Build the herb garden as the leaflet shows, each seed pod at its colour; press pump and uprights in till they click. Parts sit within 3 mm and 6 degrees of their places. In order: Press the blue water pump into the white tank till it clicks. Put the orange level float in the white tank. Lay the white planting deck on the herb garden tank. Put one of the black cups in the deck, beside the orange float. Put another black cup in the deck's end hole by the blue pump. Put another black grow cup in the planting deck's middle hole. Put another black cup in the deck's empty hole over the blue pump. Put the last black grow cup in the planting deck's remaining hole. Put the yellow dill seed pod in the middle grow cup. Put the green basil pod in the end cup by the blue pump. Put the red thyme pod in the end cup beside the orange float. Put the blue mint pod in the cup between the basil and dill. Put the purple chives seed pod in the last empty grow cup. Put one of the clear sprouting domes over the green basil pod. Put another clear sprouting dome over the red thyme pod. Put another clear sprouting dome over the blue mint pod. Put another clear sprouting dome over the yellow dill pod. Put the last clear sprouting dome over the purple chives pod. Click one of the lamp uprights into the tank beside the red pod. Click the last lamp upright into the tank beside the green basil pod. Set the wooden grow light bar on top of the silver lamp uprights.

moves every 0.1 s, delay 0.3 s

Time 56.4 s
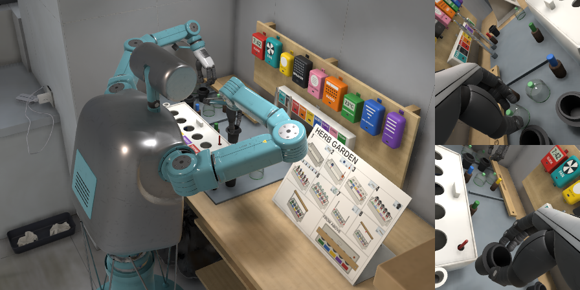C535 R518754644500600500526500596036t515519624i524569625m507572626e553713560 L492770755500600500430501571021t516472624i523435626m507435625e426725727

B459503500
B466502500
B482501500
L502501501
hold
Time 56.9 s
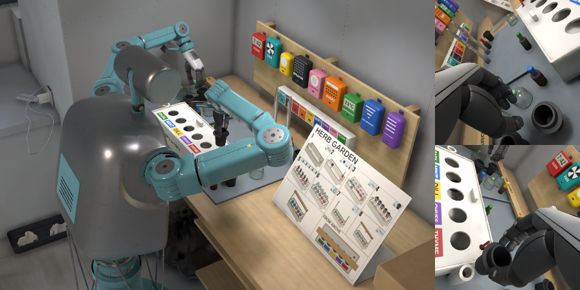C535 R503754637500600500526500596036t515519624i524569625m507572626e537713552 L477769748501600500430501571021t516472624i523435626m507435625e410725720

hold
hold
hold
hold
hold
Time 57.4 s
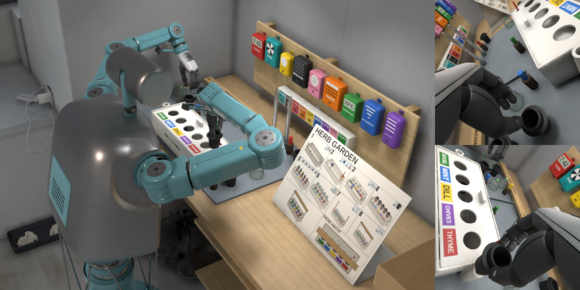C535 R501754636500600500526500596036t515519624i524569625m507572626e536713552 L475770747500600500430501571021t516472624i523435626m507435625e409725719

hold
R496503507 L500506500t499504501i501496500m500495501
R491507515 L499513500t499510501i501490500m500489501
R486511522 L499516500t500515500i500485500m500485500
R484513525 L499514499t500515500i500486500m500486500
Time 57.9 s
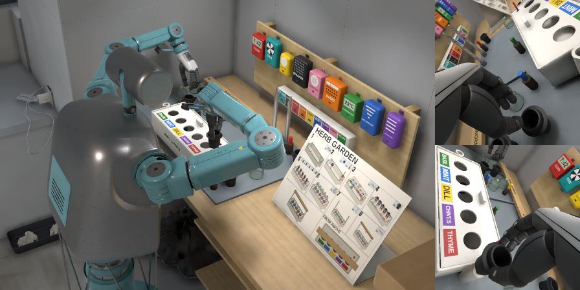C535 R500754637500600500526500596036t515519624i524569625m507572626e536713553 L475770747500600500430500571022t516472624i523434626m507435625e409725719

R486511523 L499508499i500491500
R489508518 Lt500505500m500496500
R494505510
hold
R500500500
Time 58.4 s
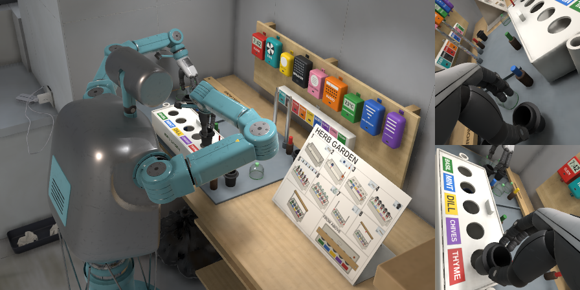C535 R494760648500600500526500596036t515519624i524569625m507572626e533715566 L474776747500600500430501571057t515489625i524418626m507417626e408728720

hold
hold
R500501501500500498500 L501507500501500501500t500494500i500505500m500506500
R501503501501500496500 L501514500
R500510501 L500517500t500494500i500505500m500506500
R500517500500500499500 L500515501t500495500i500505500m500506500
